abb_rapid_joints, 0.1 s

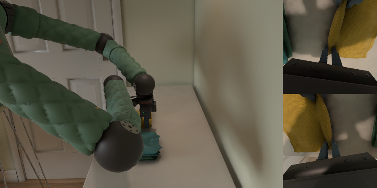R joints 57 23 -90 115 53 -77 103, 537 131 778, 5 25 -97, -19 -95 -26, 13. L joints 66 35 -94 109 59 -93 -114, 656 104 779, 5 24 -97, 19 95 25, 13. Torso joints 725. Base. Camera 493 -974 1314, 13 93 -34, 99 -15 -5
T_ROB_R: MoveAbsJ [57.0,23.3,-90.0,115.0,53.0,-76.6,103.1], vmax, fine, tool0;
T_ROB_R: g_MoveTo 12.9;
T_ROB_L: MoveAbsJ [66.5,35.0,-94.1,109.3,59.1,-93.2,-113.7], vmax, fine, tool0;
T_ROB_L: g_MoveTo 13.3;
Set_torso [724.5];
Set_base [0.0,0.0,0.0];

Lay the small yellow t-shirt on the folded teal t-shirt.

T_ROB_R: MoveAbsJ [56.7,23.3,-89.9,114.8,53.1,-76.0,102.9], vmax, fine, tool0;
T_ROB_R: g_MoveTo 9.9;
T_ROB_L: MoveAbsJ [66.5,34.9,-94.4,109.0,59.2,-93.7,-113.8], vmax, fine, tool0;
T_ROB_L: g_MoveTo 10.6;
